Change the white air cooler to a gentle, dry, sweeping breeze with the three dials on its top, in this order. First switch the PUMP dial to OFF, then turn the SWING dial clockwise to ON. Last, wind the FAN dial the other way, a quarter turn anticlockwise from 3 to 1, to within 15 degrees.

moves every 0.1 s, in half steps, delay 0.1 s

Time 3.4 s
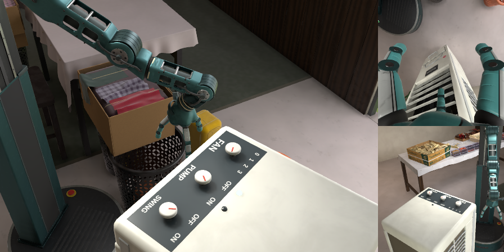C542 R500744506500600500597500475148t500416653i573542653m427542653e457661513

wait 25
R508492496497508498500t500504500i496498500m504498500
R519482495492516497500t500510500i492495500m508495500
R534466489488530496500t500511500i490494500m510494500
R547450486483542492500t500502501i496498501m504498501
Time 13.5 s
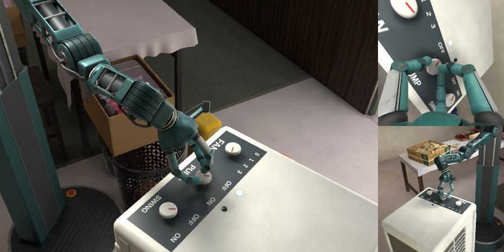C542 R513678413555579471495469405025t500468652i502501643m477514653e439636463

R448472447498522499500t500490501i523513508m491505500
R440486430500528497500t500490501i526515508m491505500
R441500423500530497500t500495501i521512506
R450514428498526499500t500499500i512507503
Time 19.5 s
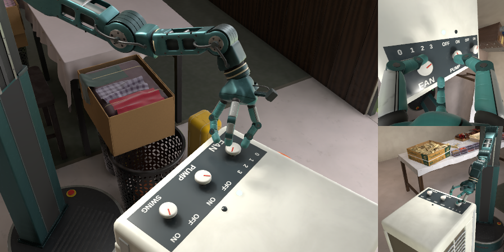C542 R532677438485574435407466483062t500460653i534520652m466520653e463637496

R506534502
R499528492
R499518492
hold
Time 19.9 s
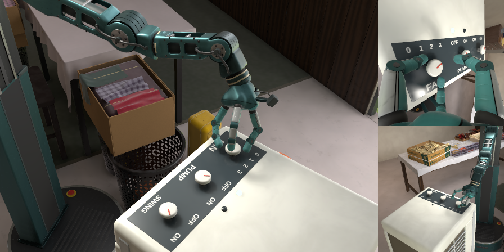C542 R533683437485574435407466483062t500460653i534520652m466520653e463637496

R500500500
hold
hold
hold
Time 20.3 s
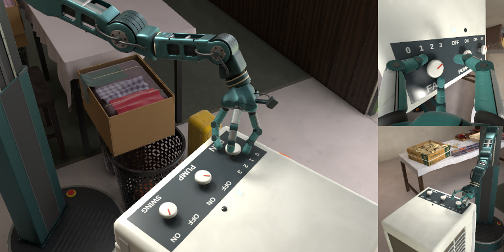C542 R533683437485574435407467483062t500460653i534520652m466520653e463637496

hold
R500500500
hold
Rt500505500i496498500m505497500
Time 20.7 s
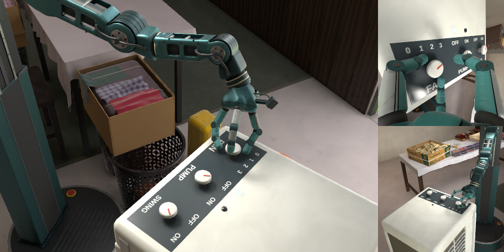C542 R533683437485574435407467483062t500460653i534520652m466520653e463637496

Rt500511500i491495500m510495500
Rt500512500i490494500m511494500
Rt500512500i490494500m510494500
Rt500499499i496498500m505497499
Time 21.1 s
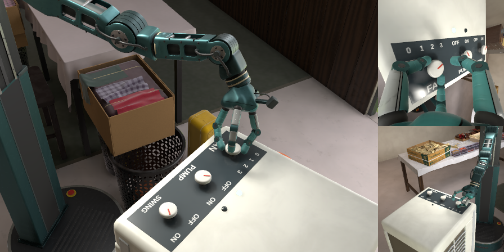C542 R533683438486574435407467483042t500469654i524514652m475515653e463637496

Ri496498500m501500499
Rt500508497i497498498m507496497
Rt500518495i489493495m514492494
Rt500524493i482490491m521487490
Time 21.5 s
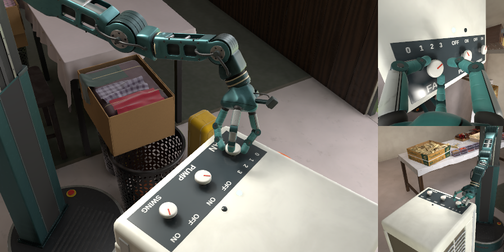C542 R533683437486574435407467483037t500469653i518510650m476514653e463637496

Rt500524491i483490491m523486488
R498498499500496500500i490494494m524486488
R497498498500488500500t500522491i497498498
R496498499500474500500i501500501
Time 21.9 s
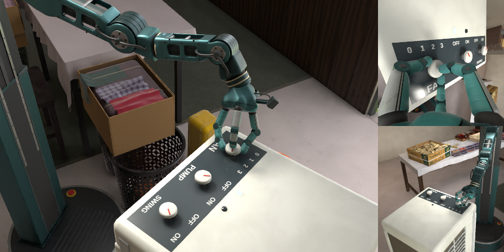C542 R533684437488574434408466479024t500470653i502501642m476514653e462640496

R496498499500456500500
R497498498500444500500
R497498498500438500500
R497498498500434500500
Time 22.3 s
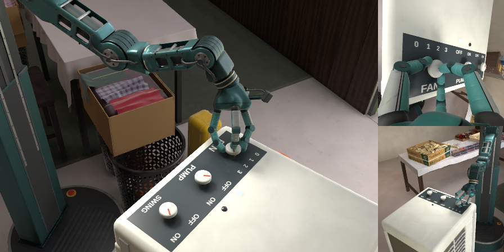C542 R533684437513574434423466446024t500470653i503502643m476514653e455653493

R497498498501434498500
R498498499501434498500
R498498499500434500500
R498498499500434500500
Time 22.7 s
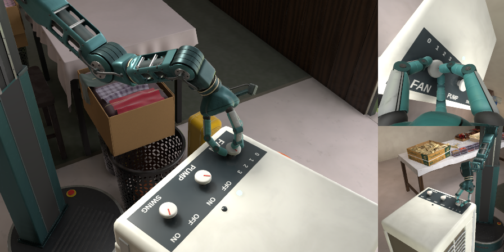C542 R534684438543574448458466416024t500470653i503502643m476514653e449656486

R500498500500436500500
R500498500502436501500
R500498500502438501500
R500498500501446498500
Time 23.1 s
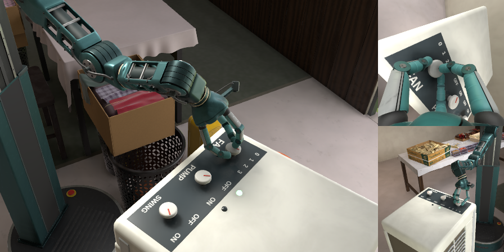C542 R534684438561574474501466406024t500471653i503502643m476514653e448646477

R502498501501462498500
R500498503500478500500
R500498503
hold
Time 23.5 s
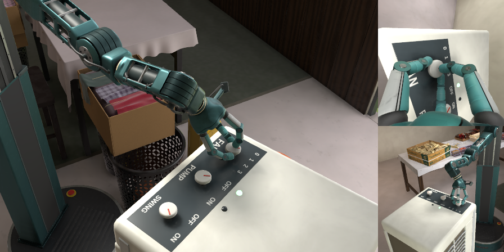C542 R534684438566574486519466408024t500471653i503502643m476514653e449636473

hold
hold
hold
hold
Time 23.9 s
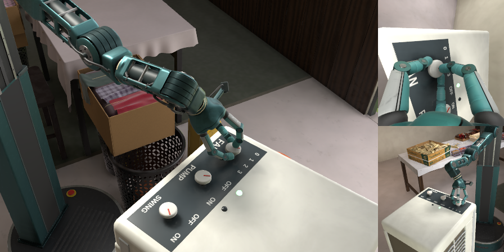C542 R534684438566574486519466408024t500471653i503502643m476514653e450636473

R500496503t500517494m519488491
R499490504t500507498m508495497
R495476504t500499500m499500500
R488456503501500498500t500499500i501501500
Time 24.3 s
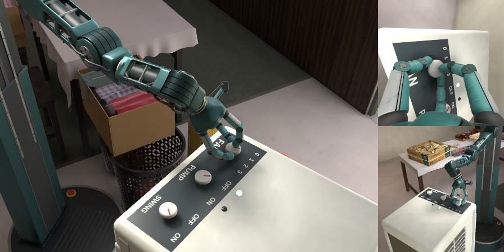C542 R534681438566574486519466408023t500472653i503502643m476514653e449637473

R483436499501504496500t500496500i502501500m498501500
R484422495501506493500t500494500i515508505m494503500
R486410489500510487500t500490500i524514508m490506500
R490402487499512484500t500486500i528516508m487507500
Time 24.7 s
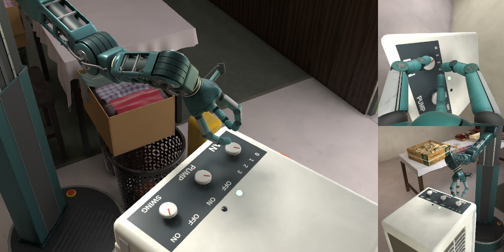C542 R531665437569570483513465407042t500464653i516509648m471517653e447641472

R486404492498512483500t500486499i524514504m487508499
R485412496498510483500t500492500i516509502m492505500
R484436501500506487500t500497500
R489460501501504493500i504502500
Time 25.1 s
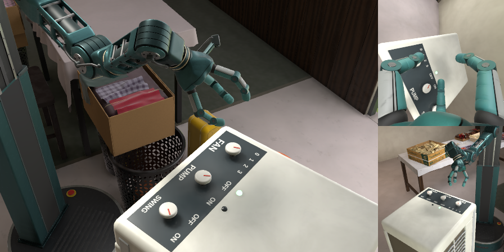C542 R528646436575562477502463407078t500451653i540523653m459524653e445641471

R496482499i502501500
hold
hold
hold
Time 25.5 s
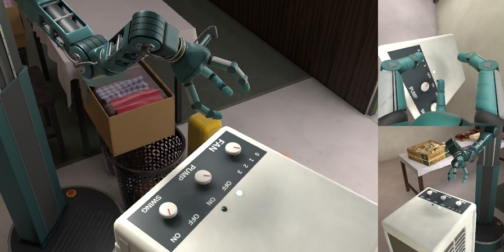C542 R527644436576561476500463407080t500451653i541524653m459524653e445641470

hold
hold
hold
hold
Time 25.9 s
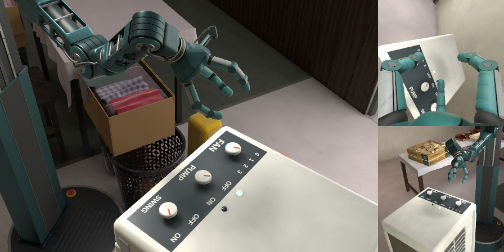C542 R527644436576561476500463407080t500451653i541524653m459524653e445641470

hold
hold
hold
R499498502
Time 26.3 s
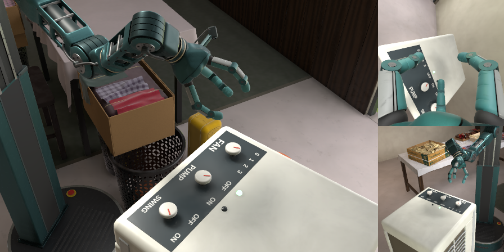C542 R527644436576561476500463407080t500451653i541524653m459524653e445641470

hold
hold
hold
hold
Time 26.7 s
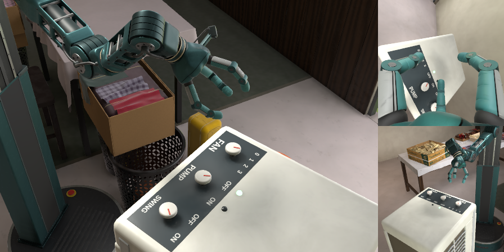C542 R527644436576561476501463407080t500451653i541524653m459524653e445641470

hold
hold
hold
hold
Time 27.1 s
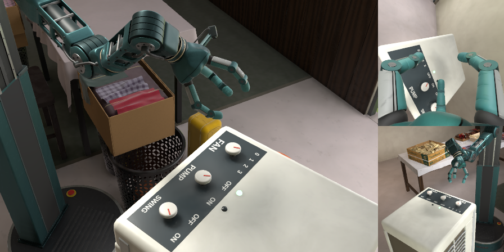C542 R527644436576561476501463407080t500451653i541524653m459524653e445641470

hold
hold
hold
hold
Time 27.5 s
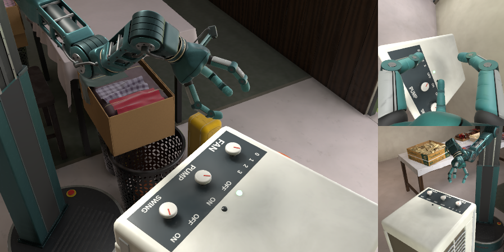C542 R527644436576561476501463407080t500451653i541524653m459524653e445641470

done
